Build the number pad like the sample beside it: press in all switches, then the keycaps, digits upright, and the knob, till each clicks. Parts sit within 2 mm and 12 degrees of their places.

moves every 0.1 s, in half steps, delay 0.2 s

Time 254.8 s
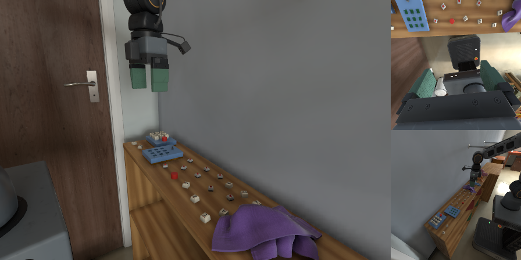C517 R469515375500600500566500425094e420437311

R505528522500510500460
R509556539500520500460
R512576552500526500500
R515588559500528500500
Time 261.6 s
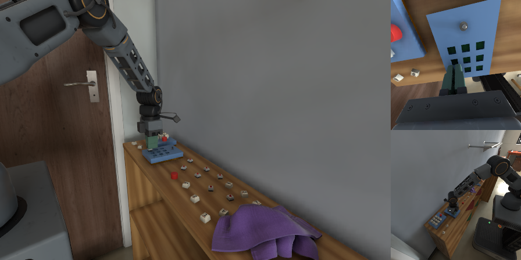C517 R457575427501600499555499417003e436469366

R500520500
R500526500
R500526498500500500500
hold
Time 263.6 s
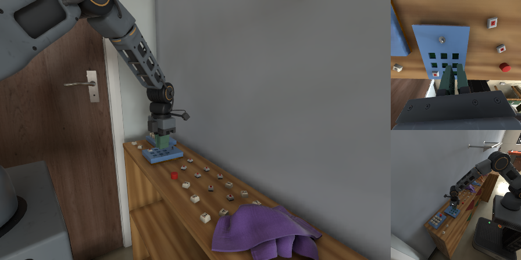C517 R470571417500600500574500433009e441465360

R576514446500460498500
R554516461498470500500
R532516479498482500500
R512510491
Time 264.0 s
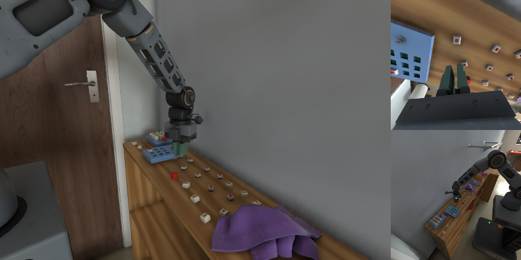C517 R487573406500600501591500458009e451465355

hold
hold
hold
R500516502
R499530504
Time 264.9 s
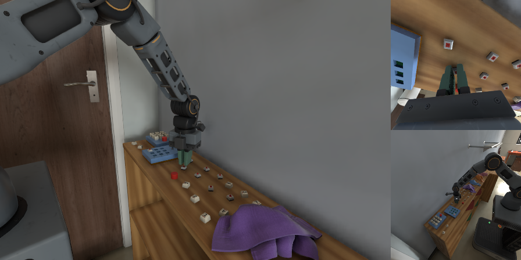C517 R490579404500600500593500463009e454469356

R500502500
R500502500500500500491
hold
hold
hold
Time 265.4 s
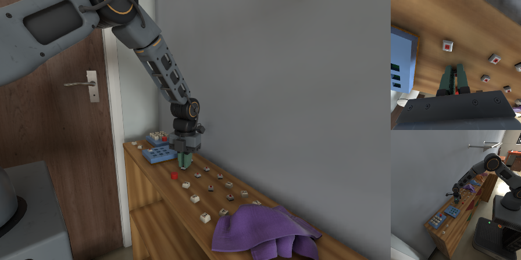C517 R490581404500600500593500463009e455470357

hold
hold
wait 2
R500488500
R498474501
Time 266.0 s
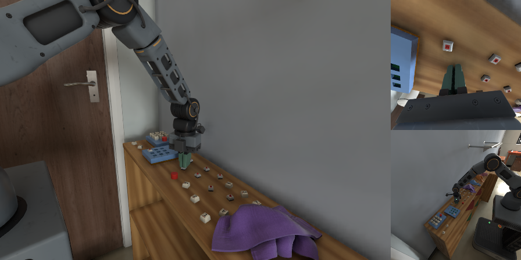C517 R490581404500600500593500463003e455470357

R486462507500508500500
R469460517500518500500
R438464537500536500500
R412472553500552500500
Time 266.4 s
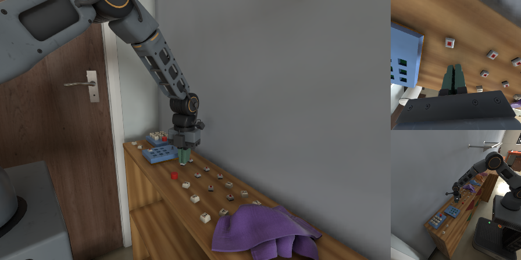C517 R489576405500600500592500460003e453467355

R400484561500558500500
R402496557501556502500
R428506545501544502500
R457510527500526500500
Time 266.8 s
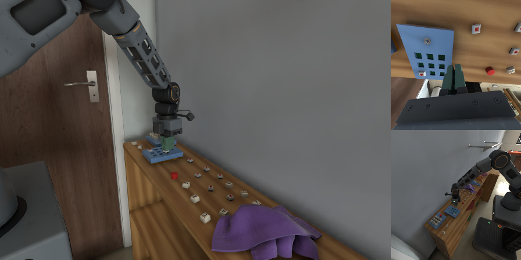C517 R471570415501600500573499431003e443464358

R483506510500512500500
R495502503
hold
hold
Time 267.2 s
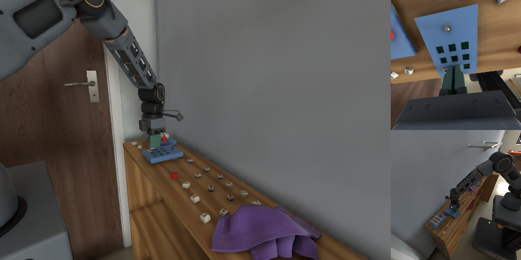C517 R460571422501600500555499417003e438465362

R502508499
R502516499
R502516500
R500510500
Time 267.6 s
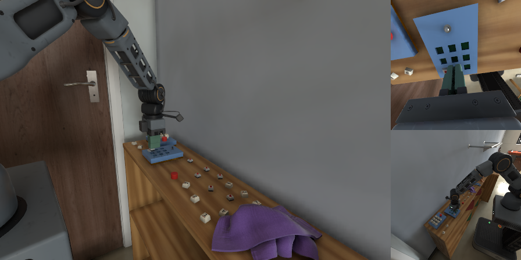C517 R460572422500600500555500417003e438466362

R500508500
R500510500
R500512500
R502516500
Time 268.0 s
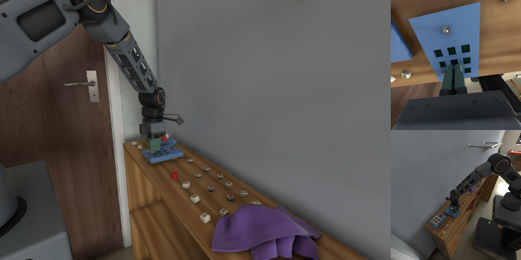C517 R460575422500600500555499417003e438467363

R502522500
R502526500
R502526500
hold
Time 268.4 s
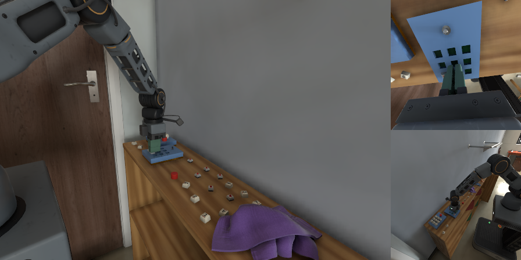C517 R460576422500600500555500417003e439468364

hold
R502514500
R502504500500500500510
R502500500500500500507
hold
R502500500502500499500
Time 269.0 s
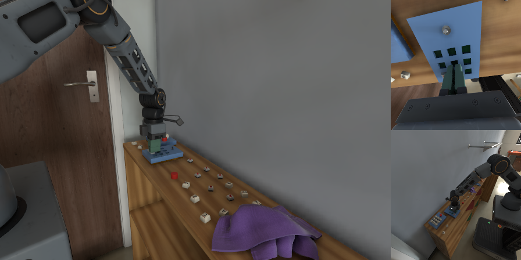C517 R460576422499600499555500417003e439468364

hold
hold
hold
R500490500
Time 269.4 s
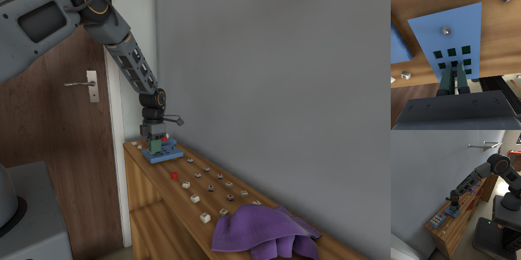C517 R460576422500600500555500417009e439468363

R501482496
R514478485500492500500
R532480470500484500500
R553484449500472500500
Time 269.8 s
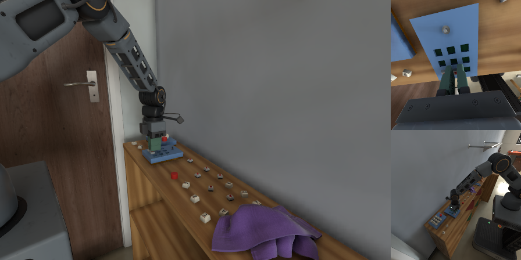C517 R461573421500600500556500417009e438466363

R571488432500464500500
R579494424498460500500
R580498422498458500500
R577498424500458500500
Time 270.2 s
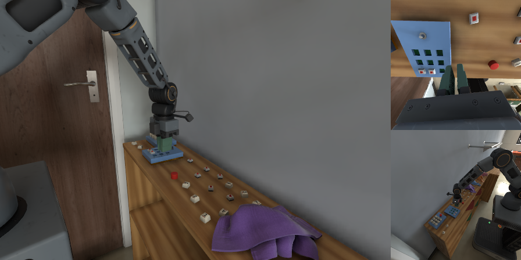C517 R474570409500600500573501432009e443462356

R577500424500458498500
R579504424499460498500
R579508424498460500500
R579512424500458500500
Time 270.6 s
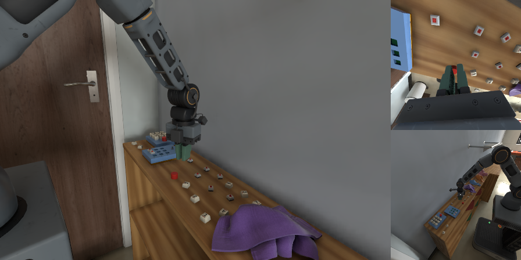C517 R491570392500600501591500459009e451459347

R572516430500462500500
R551518450499472498500
R529518472499484498500
R513510489
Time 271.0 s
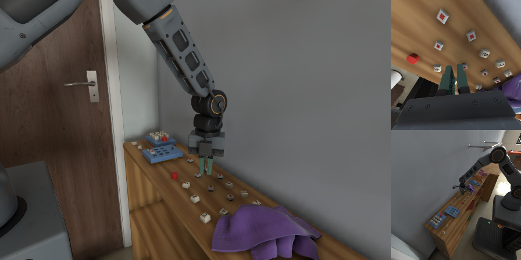C517 R508573376499600500599501486009e461461340

R503504497500498500500
R500500502
hold
hold
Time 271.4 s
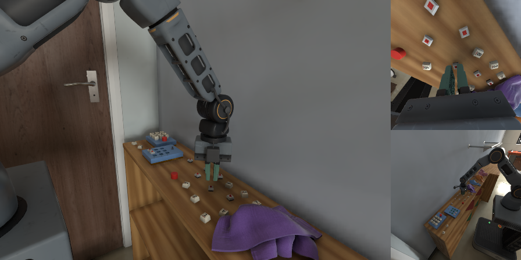C517 R510575374500600500600500492009e463462339

R500506502500496500500
R500512502500492500500
R500518502500494500500
R500522502
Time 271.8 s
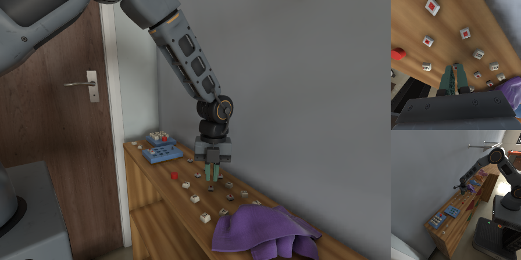C517 R510575374500600500600500494009e463463340

R500522500
R500516500
R500510500
R500508500
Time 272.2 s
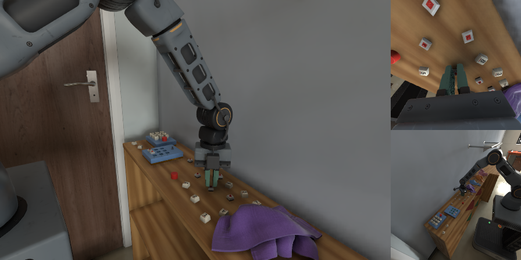C517 R510580374500600500600500496009e465465341

hold
R500502500500500500491
hold
hold
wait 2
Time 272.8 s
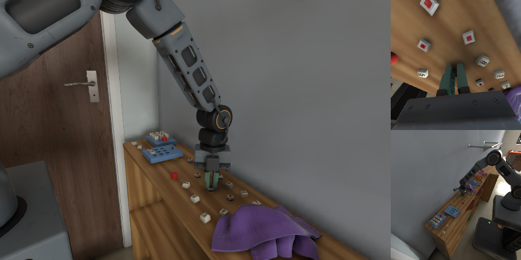C517 R510581374500600500600500496009e466466341

hold
hold
hold
R500488500
R498474501
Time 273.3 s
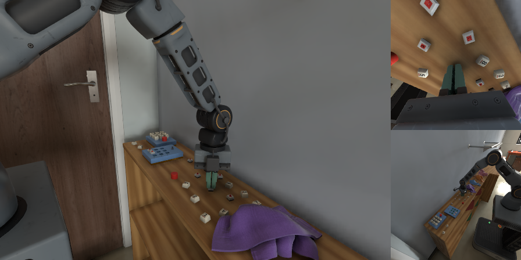C517 R510581375500600500600500496003e466466341

R487464511500506500500
R471460526500516500500
R445462551500532500500
R422468570500546500500
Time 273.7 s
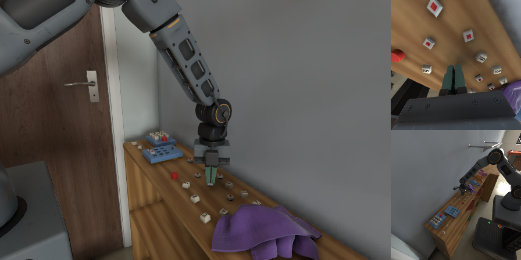C517 R509576376500600500600500494003e463463340

R411478582500552502500
R409486583500554502500
R410492586502554500500
R408498585502554500500
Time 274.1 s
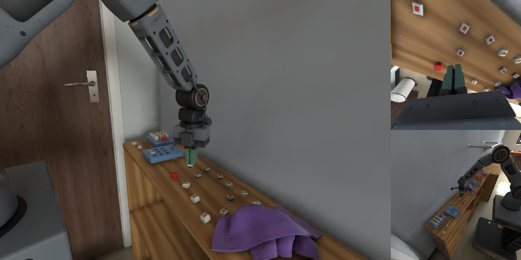C517 R493569390500600500593500464003e453459345

R409506583501554502500
R416510579501550502500
R437514557500538500500
R463516535500524500500
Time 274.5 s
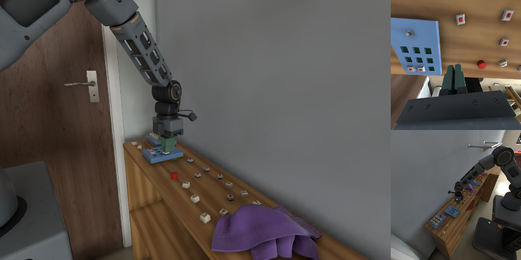C517 R473568408500600500570500429003e443460354

R486510515
hold
R500500500
hold
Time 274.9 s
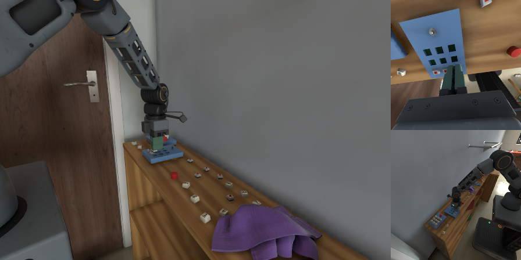C517 R464571417500600500555500417003e439463359

R500502500
R500508500
R502516500
R502516500500502500500
R500510500
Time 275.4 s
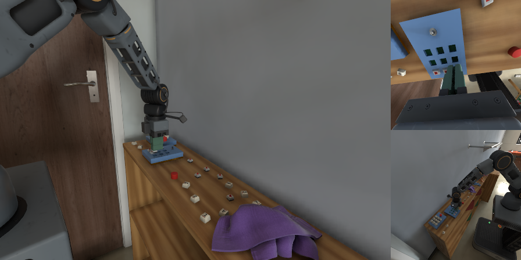C517 R464572417500600500555500417003e440464360

R500508500
R500510500
R500512500
R500514500
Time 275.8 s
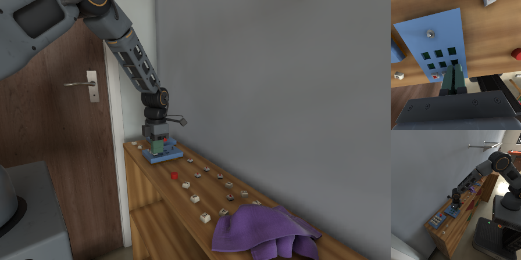C517 R464575417500600500555500416003e440465361

R500522500
R500528500
hold
hold
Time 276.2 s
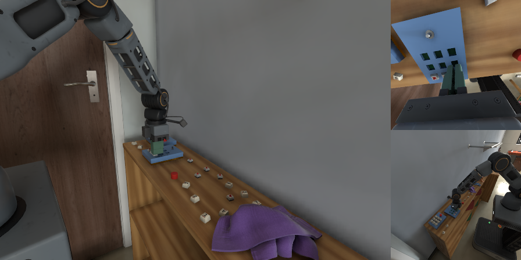C517 R464575417500600500555500416003e440466361

R500514500
R500504500500500500510
R500500500500500500507
hold
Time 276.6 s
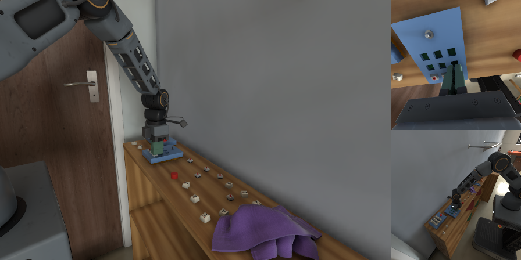C517 R464576417500600500555500416003e440466361

hold
hold
hold
hold
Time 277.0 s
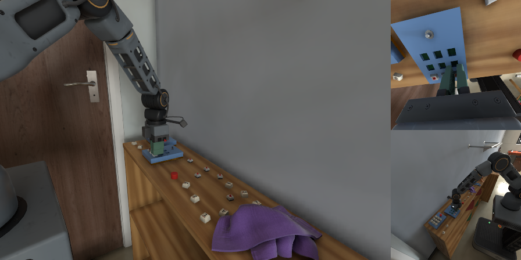C517 R464576417500600500555500416010e440466361

R500490500
R502482499
R517478488500498500500
R539478474
R565484458500498500500
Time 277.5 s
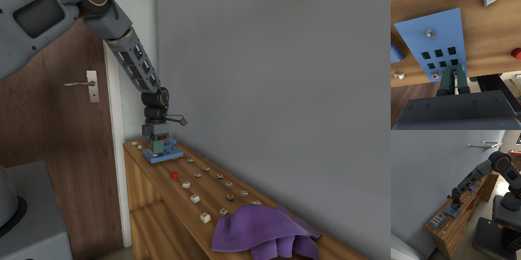C517 R464574417500600500555500416009e440465360

R585492444500496500500
R595498438500494500500
R595504436
R593512437500496498500
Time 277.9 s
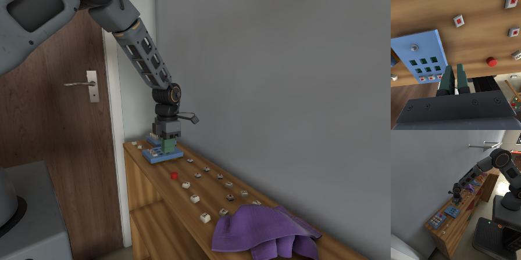C517 R477570408500600500557500418009e446462355

R587516442500494498500
R566518456
R536516476
R514510491
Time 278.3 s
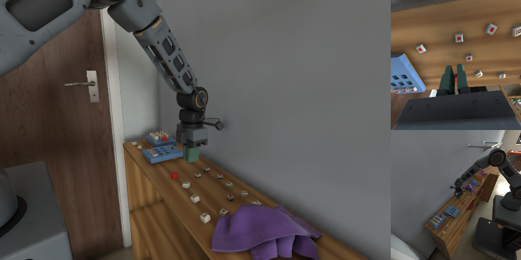C517 R498572395500600501560501420009e456464349

hold
hold
hold
R500516502
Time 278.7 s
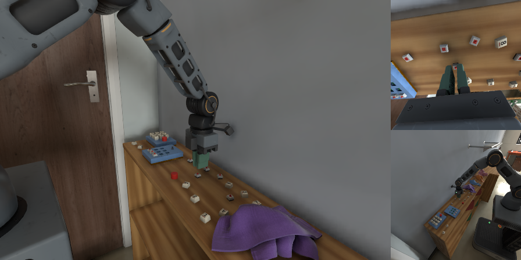C517 R503575391500600500560500420009e459465348

R500532502
R500530502
R500518500500502500500
R500510500
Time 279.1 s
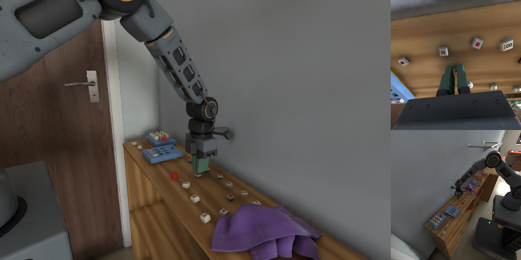C517 R503579391500600500560500420009e460467349

R502506500
hold
R500502500
R500502500500500500491
hold
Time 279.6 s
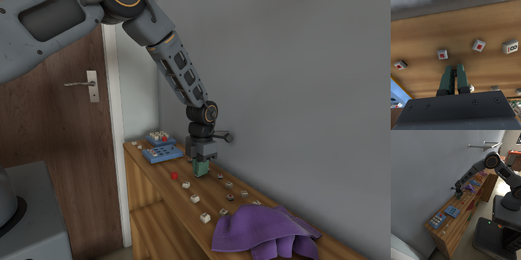C517 R503581391500600500559500420009e461469350

hold
hold
hold
hold
hold
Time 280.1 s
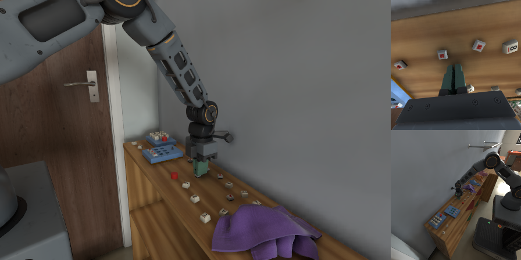C517 R503581391500600500559500420003e461469350

hold
R500488500
R498474501
R488464509
R476462523
R452464546
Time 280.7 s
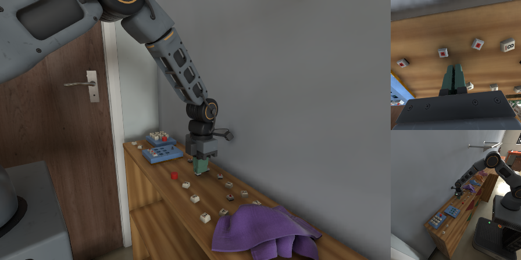C517 R503578392500600500559500420003e460468349

R433470567500502500500
R423478575500504500500
R420486578500504502500
R422492578500504502500
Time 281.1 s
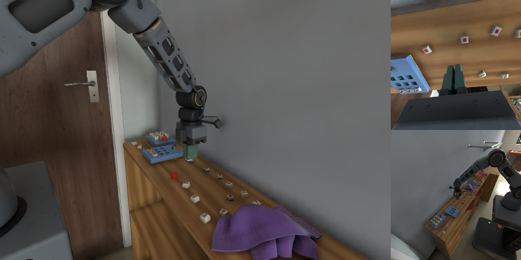C517 R493570401500600500559500419003e453464351

R420498578
R420504578502502500500
R426508573502504500500
R447512553
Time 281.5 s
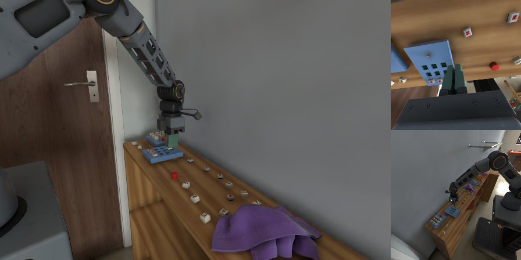C517 R475568418500600499557499418003e444466359

R468514532
R487508511
R498502501
hold
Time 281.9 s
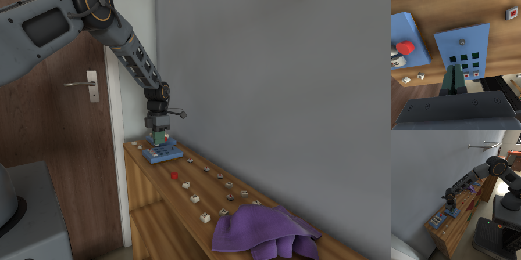C517 R462571430500600500555500417003e439471366

hold
hold
R500508500
R500516500
R500516500
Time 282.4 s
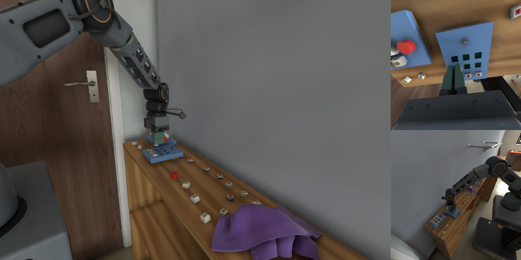C517 R462571431500600500555500417003e439471366

R500510500
R500508500
R500510500
R500512500
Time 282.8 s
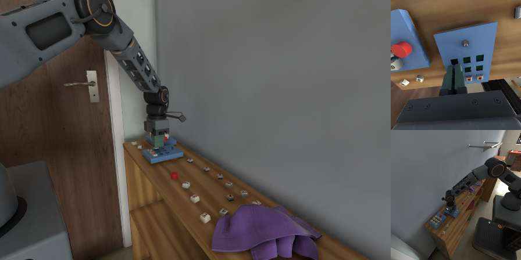C517 R462574431500600500555500417003e439472367

R500514500
R500520500
R500526500
hold
